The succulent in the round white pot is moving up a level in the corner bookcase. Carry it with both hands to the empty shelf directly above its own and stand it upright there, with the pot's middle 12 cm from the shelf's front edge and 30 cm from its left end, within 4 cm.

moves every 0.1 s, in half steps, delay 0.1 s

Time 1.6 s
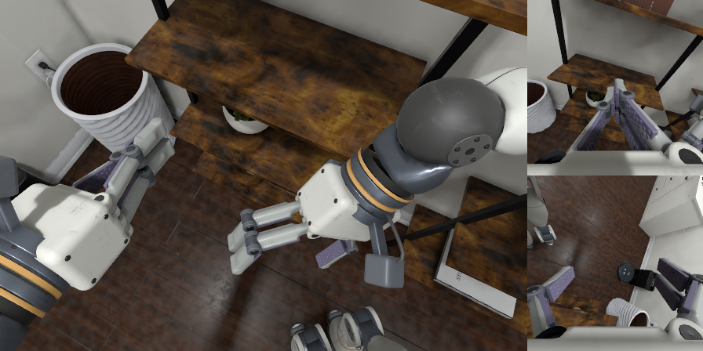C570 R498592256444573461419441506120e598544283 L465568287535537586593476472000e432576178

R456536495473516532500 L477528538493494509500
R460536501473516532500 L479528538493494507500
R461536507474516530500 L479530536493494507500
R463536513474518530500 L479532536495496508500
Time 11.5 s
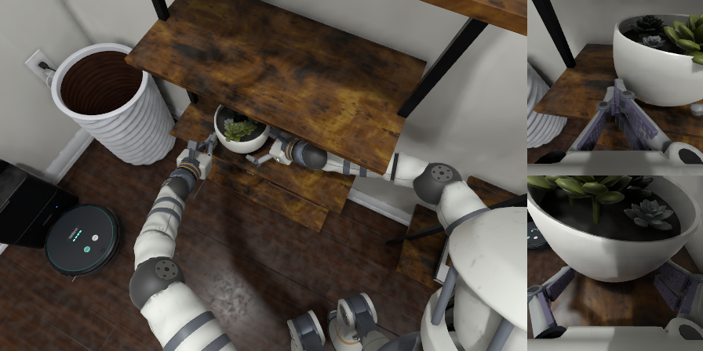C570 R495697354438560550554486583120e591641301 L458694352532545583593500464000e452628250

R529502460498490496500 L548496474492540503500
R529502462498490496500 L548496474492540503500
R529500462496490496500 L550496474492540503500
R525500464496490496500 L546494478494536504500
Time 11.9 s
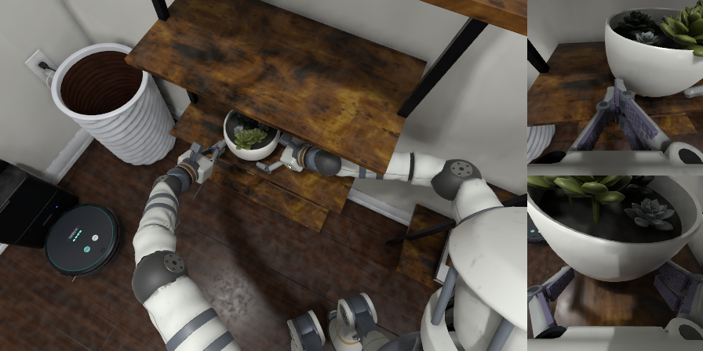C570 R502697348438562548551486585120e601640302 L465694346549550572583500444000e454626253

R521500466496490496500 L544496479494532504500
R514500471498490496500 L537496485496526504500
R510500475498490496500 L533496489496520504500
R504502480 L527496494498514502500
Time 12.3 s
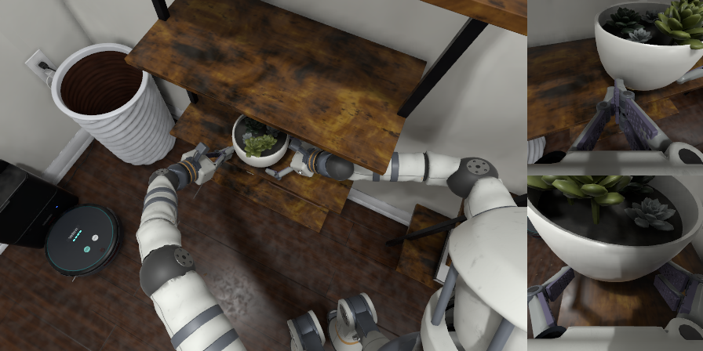C570 R508697343438564545549486586120e607639303 L470694342559554560571500429000e457626255

L524496498498510500500
R491500487
hold
R489500489
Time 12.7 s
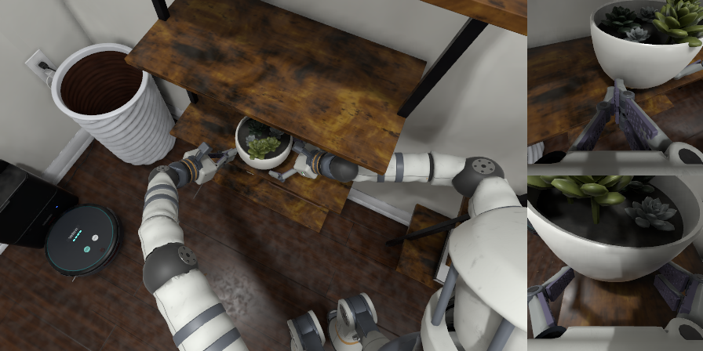C570 R510697343438564545548487586120e608639303 L471694341561556556567500426000e457626255

hold
hold
R506500500 L493500493504512504540
R519502508 L473500484505522512540
R521502512 L471502482507524517540
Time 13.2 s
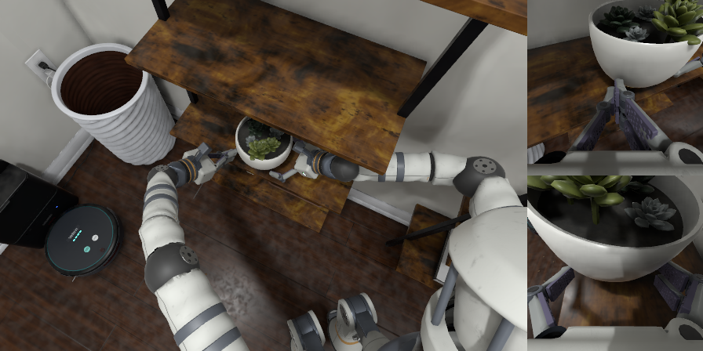C570 R511697343437564543547487587120e609638303 L469694340563557553562504422000e458628255

R513500507 L487504485507520515540
L501506488505518512540
L503504488505518512540
L505502490505518514540
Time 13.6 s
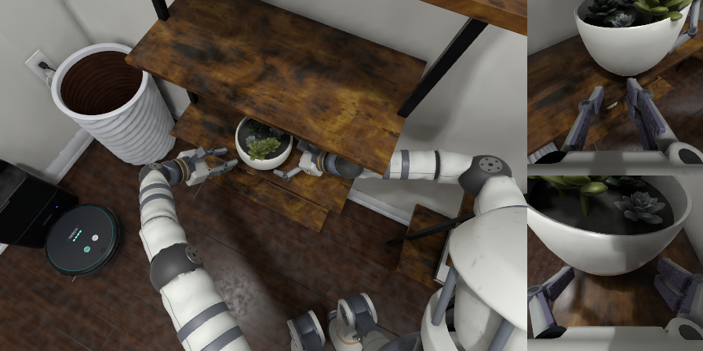C570 R513697344437565543546486588120e610637303 L468694337564561547551512415053e459630256

L503502492505516512540
L502502494503512508540
L500502496502506504533
hold
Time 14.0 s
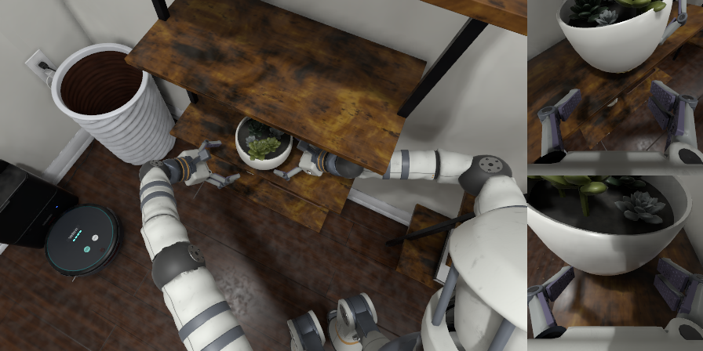C570 R513697344437565543546486588120e610637303 L468695336564563543543518411114e459630256

hold
hold
hold
Le494504498
Le487510491
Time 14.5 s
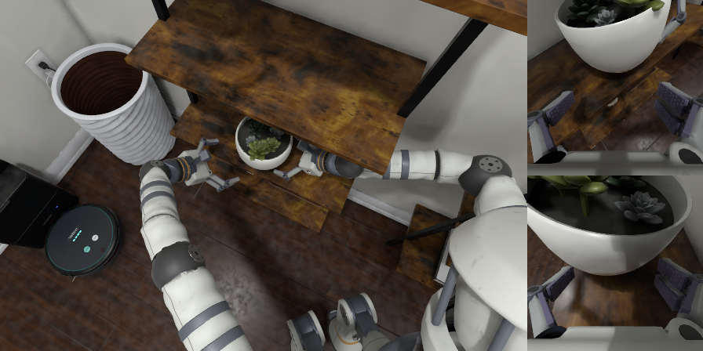C570 R513697344437565543546486588120e610637303 L468695336564563543543518411120e459629256

hold
Le485512487
Le485516487
hold
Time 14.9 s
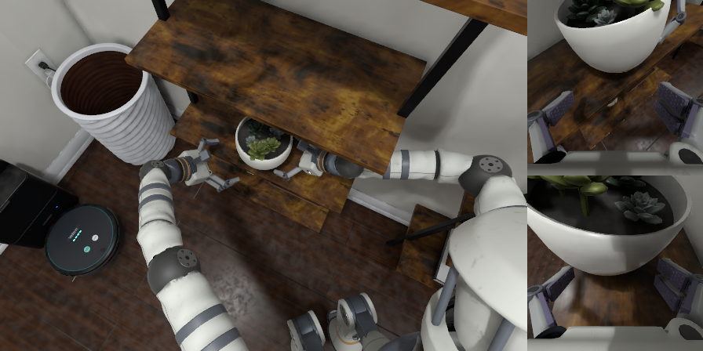C570 R513697344437565543546486588120e610637303 L468695336564563543543518411120e456632254

Le491518489
hold
Le491522489
hold
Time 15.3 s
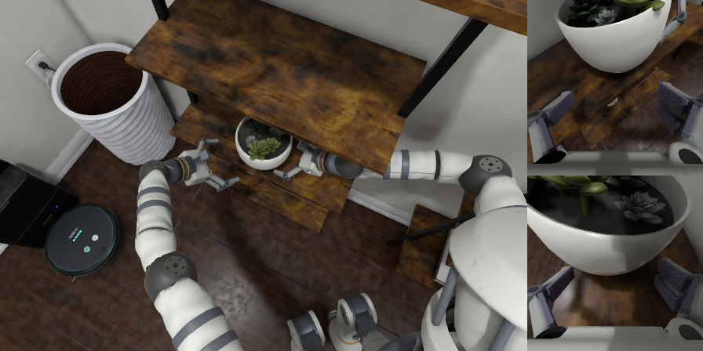C570 R513697344437565543546486588120e610637303 L468695336564563543543518411120e455635252

Le495520492
L500500500
hold
hold
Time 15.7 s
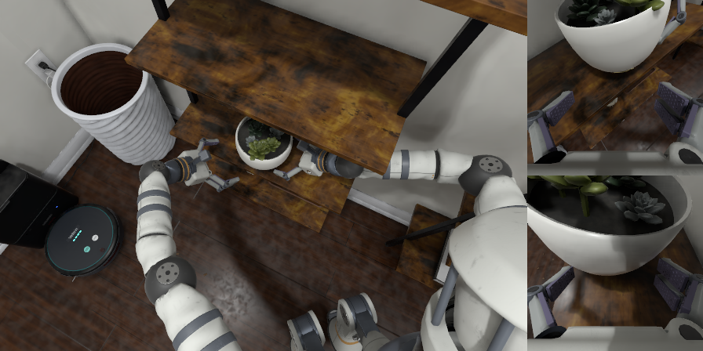C570 R513697344437565543546486588120e610637303 L468695336564563543543518411120e454637251

L502500502
R498500500 L513504509
R496500500 L527506516
R494500502 L550508524
R492498501 L564508529
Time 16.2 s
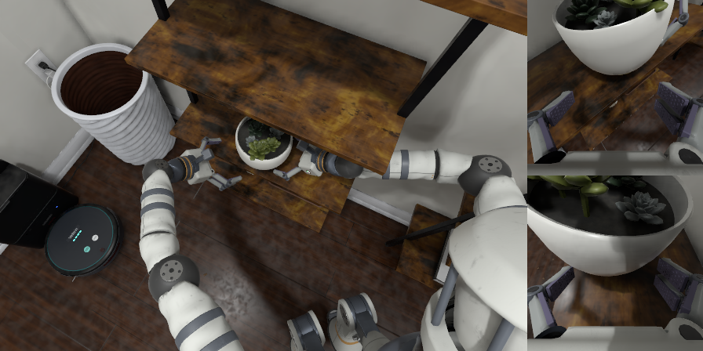C570 R512697344437565543546486588120e610637303 L471695338564563543543518411120e457638253

R492498501 L560506525
R492500499 L543502517
R484500501 L534500507
R474500500 L534498503
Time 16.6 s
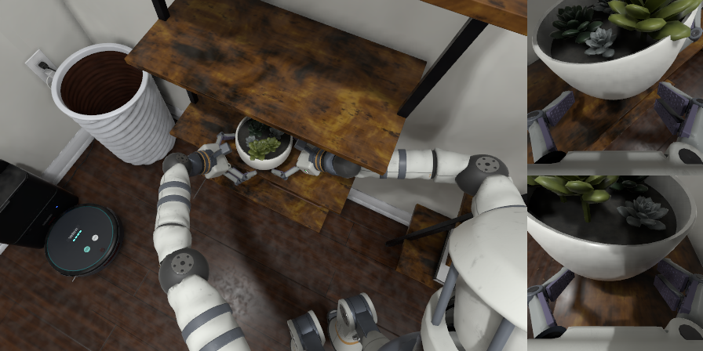C570 R510697344437565543546486588120e608637303 L482696342564564543543518411120e460638255

R478494500 L522494500
R482484497 L520486498
R482474497 L520478496
R484466497 L520472496
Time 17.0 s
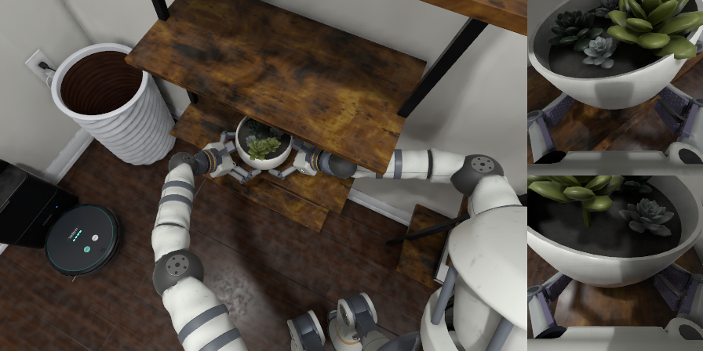C570 R509697344438565544547486587120e607636303 L483695343562564545546517413120e457635253

R484470497 L520476496
R484478499 L520486496
hold
hold
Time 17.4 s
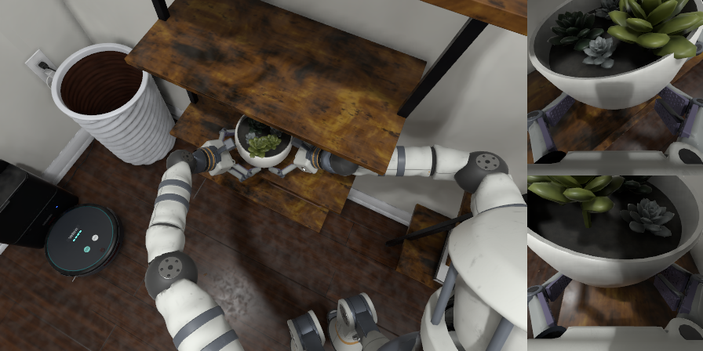C570 R509693345438565543547487587120e607634304 L483692343562564546546518413120e455633253

hold
R479490492502496502492 L517498489500508500492
R471488484 L511496483
R460486471502498502500 L500494470
R451484458 L489492457498510498500
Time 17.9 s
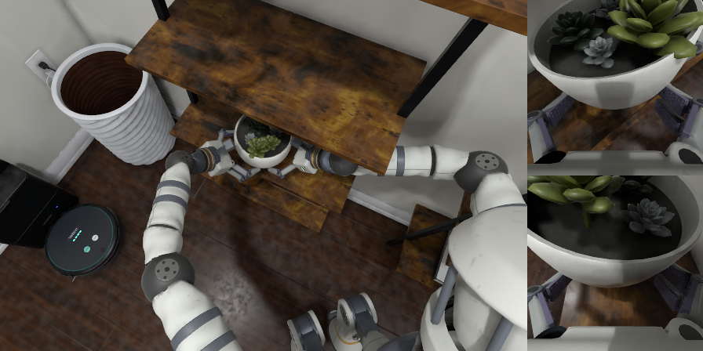C570 R508693343438565543547487587120e606635304 L482691341562564546546518413120e452632250

R441482439502500502500e460516495 L481492440498512498500e455494456
R434480423502500502500e452518494 L474488424498512498500e447492440
R439474405502500502500e452516492 L479484406498512498500
R452468394502500502500 L492476395498512498500
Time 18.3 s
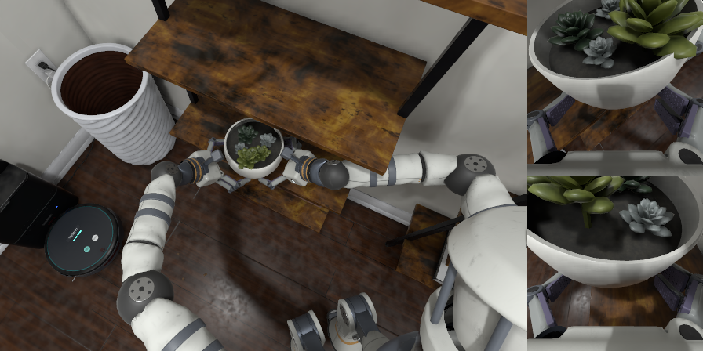C570 R499691331439566545549486586120e599638303 L473690330563564545544518412119e441630238

R477460390502500502500 L517468389498512498500
R495452391 L535460390498512498500
R512438399500498502500 L552446398
R517424411 L557434408496510496500
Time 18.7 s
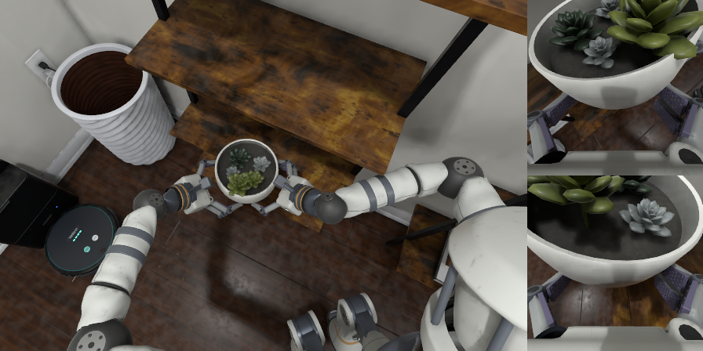C570 R499685310440565547551486585120e598638303 L473683310563564544542519411119e431622219

R516410427 L556418422496508496504e483468432
R506396444502494502500 L547404438
R493386463502494502500 L534392455
R478380478502492502500 L518386471498506498500
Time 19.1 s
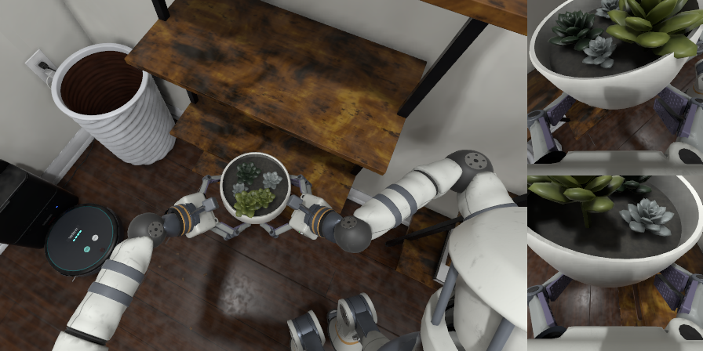C570 R505668297440566546551487585120e597628304 L479666296564563544543519412118e429615205

R460380497502490500500 L501388488498504498500
R445384512504490502500 L486390501498504500500
R432390525504490502500 L473398514498502500500
R423396534504488504500e457450487 L466402523498502500500
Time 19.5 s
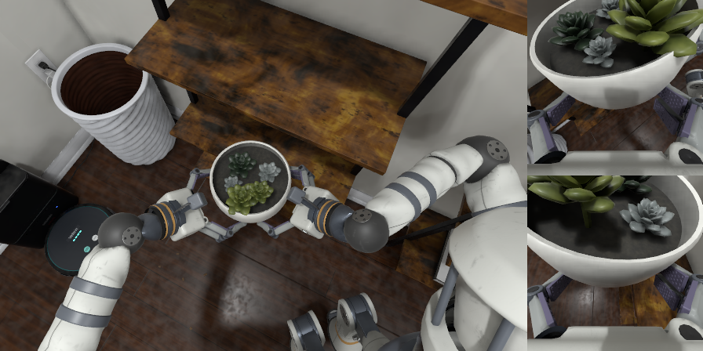C570 R500647296439566544548487587120e593615304 L474645295563563546546518413119e429610202

R420398542504488504500e453458484 L461406531498502500500e511466543
R422400546504490504500 L463406539500504502500e514468551
R430402551506492504500 L472408544500504502500
R442398554506492504500 L484404549502504502500
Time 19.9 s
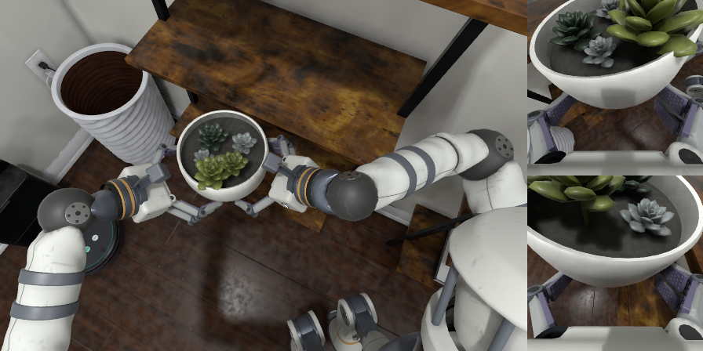C570 R488629305438567540543487589120e585606301 L462627302561563548550516415119e431604210

R467400562 L509404559
R493408568 L535412567
R524430574504502506500 L566434577502512502500
R548454578504504504500 L588456583502516502500
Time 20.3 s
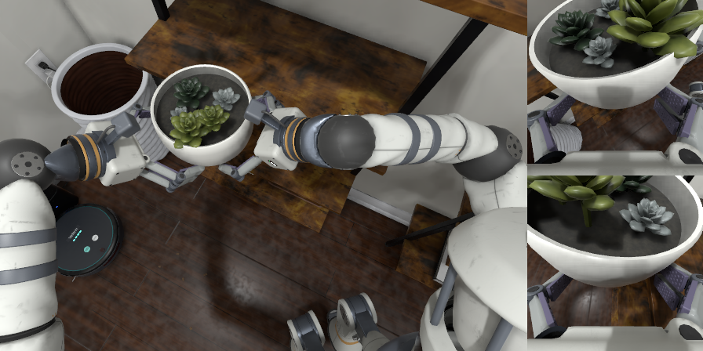C570 R486612317436566539541487590120e585600299 L460611314560563549552516416119e439594225

R562478579504506502500 L602482584502518502500
R562490577502506502500 L604494583502518502500
R555500571502504502500 L596502574
R547504564502504502500 L589508565502516500500
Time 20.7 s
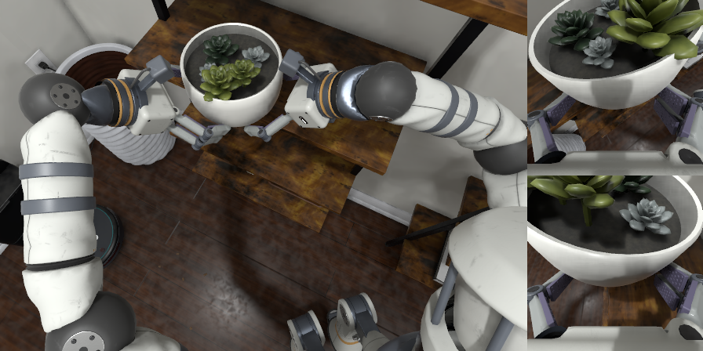C570 R499608332438566542546487588120e597601302 L473607330562564546547516413118e452592243

R534512553 L576516552
R521520542e515524507 L561524539
R506526527 L546528524
R495526512 L535530509
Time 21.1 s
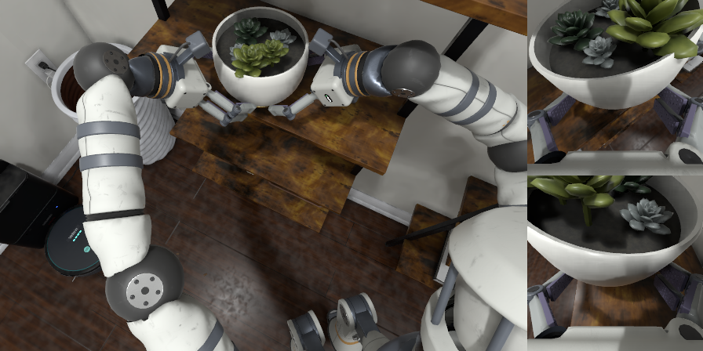C570 R508612342438565544547487587120e603606303 L482611341563564545546516413118e461594252

R488518503 L528522498
R484510499 L527512494
L527506494
hold
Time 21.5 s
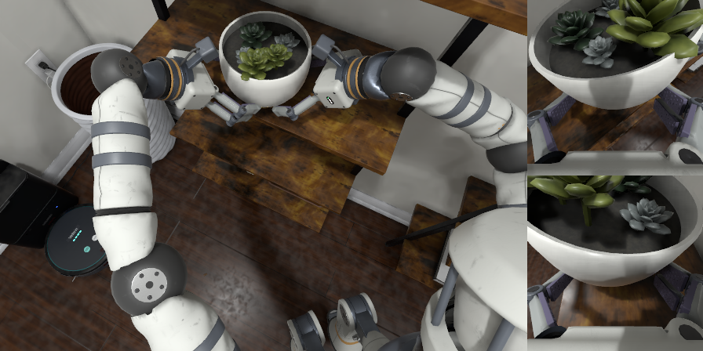C570 R509615343438565545548486587120e604607304 L483614342563563546546518413118e460595251

hold
R496500500498498500510 L504502494498504500510
R508498501 L486500495500498498500
R510498505500500500500 L480500498500494498500
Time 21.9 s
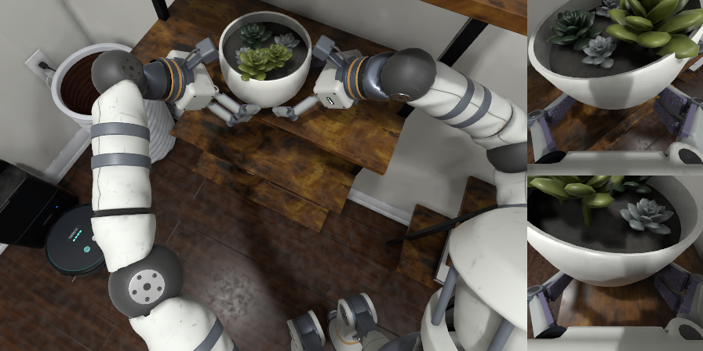C570 R510615343438565544547486587116e605607304 L482614341563563547547518413114e458595250

R507496509500506502500 L482498505498492496500
R507496519502512504500 L485500517496484494500e498512500
R508496525502516504500 L484500527497476492500e496510500
R508496529504518504500 L482498531497470490500
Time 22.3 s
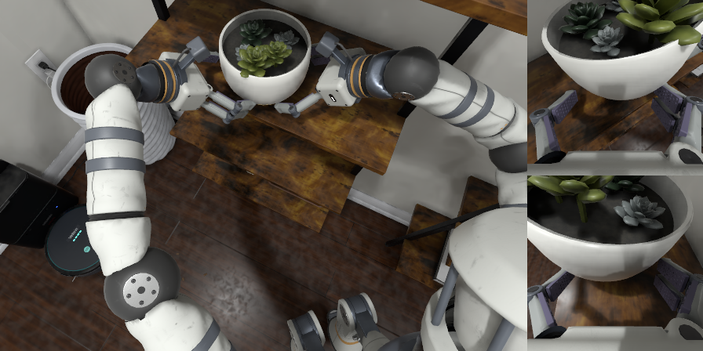C570 R511615346440563548553486584120e605607304 L479614344560561552556515419120e457597250

R506494531504518506500 L482498531499470490500
R504498526504518506500 L484500527499472490500
R504498522504514504500 L488500523499478492500
R503498514502510502500 L491500517500484494500
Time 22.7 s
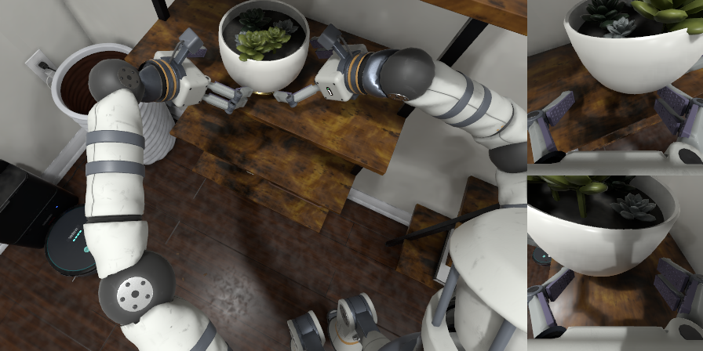C570 R512614351443560556562486577120e605607304 L476614349553558562571509430120e456596249

R503500510502506500500 L495500512500490498500
R502500504500504500500
hold
hold
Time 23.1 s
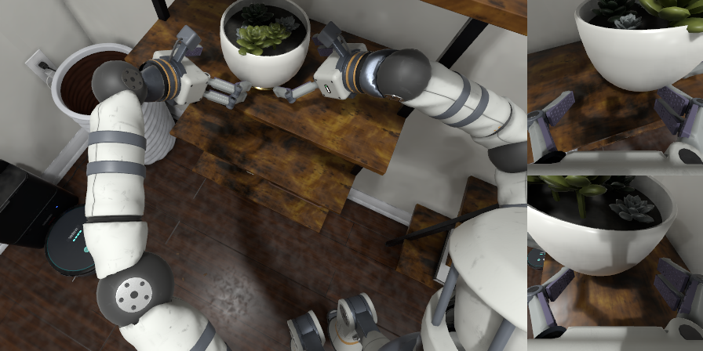C570 R512614352445560558564486575120e604606304 L475614351551557564574509433120e456596249

hold
R502504496 L498502496
R505506492 L497506492
R509506487 L491506487
R512502479 L484502479
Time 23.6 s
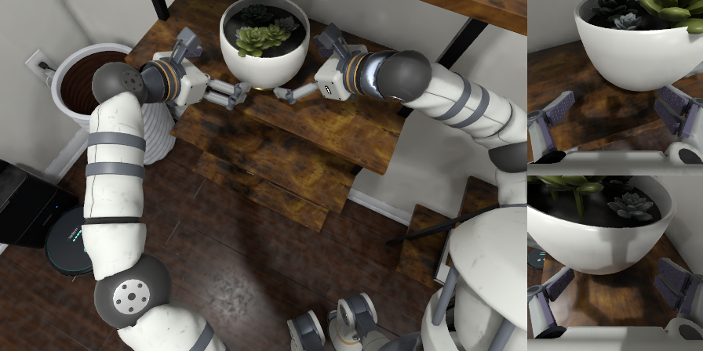C570 R513614351445560558565487575120e606607304 L475615350551558564574509433120e454596247

R519500463 L471498464
R526498448 L460498447
R532486430e534496497 L454488426
R530472420 L451478414
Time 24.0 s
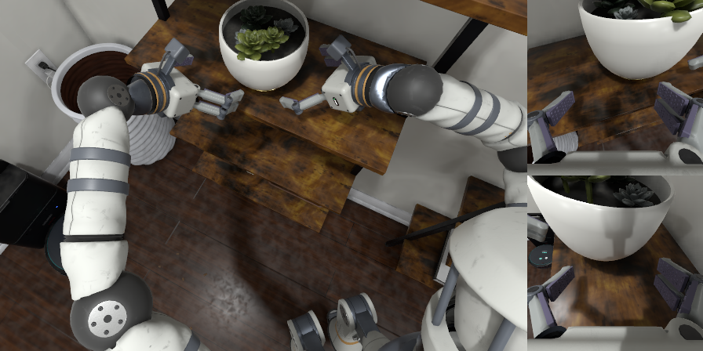C570 R517614343445559558565486575120e612607303 L469615342551557564574509433120e446595237

R527466418 L457476410
R520468423 L469478415
R515476439 L481484430
R508482452 L490490445
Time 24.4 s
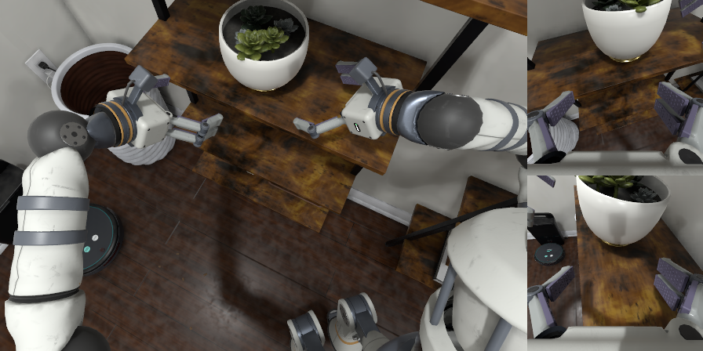C570 R522608328444559559565486575120e615602302 L461610325551557565574509434120e438594222

R502486470 L495494465e486508473
R499492482 L498498480e491510487
hold
hold
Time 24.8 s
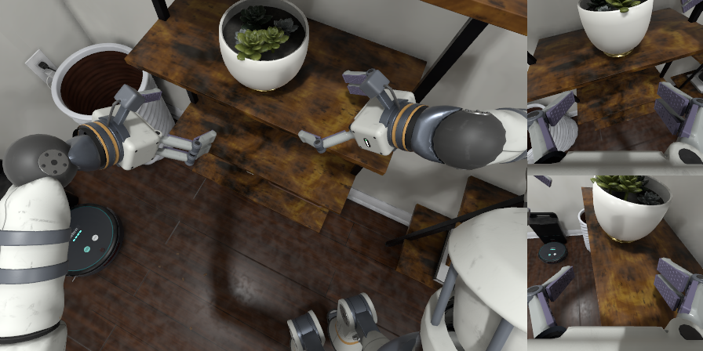C570 R523606322445560558565487575120e615600301 L460609319551557564574509433120e436596218

hold
hold
hold
hold
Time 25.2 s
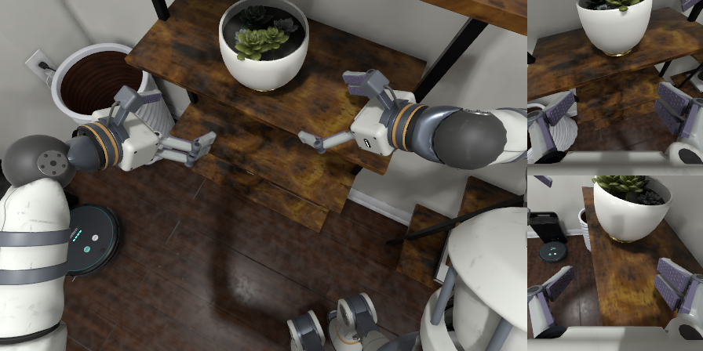C570 R523606322445560558564487575120e614600301 L460609319551557564574509433120e436596218

hold
hold
hold
hold
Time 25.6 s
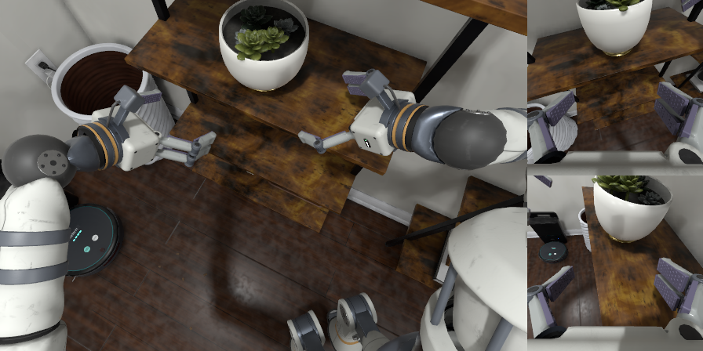C570 R523606322445560558564487575120e614600301 L460609319551557564574509433120e436596218

hold
hold
hold
hold
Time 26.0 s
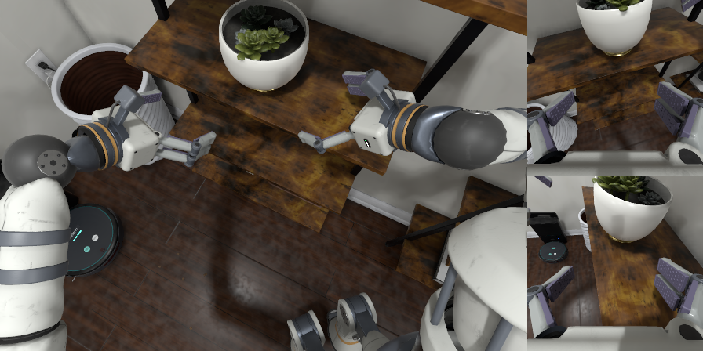C570 R523606322445560558564487575120e614600301 L460609319551557564574509433120e436596218

done
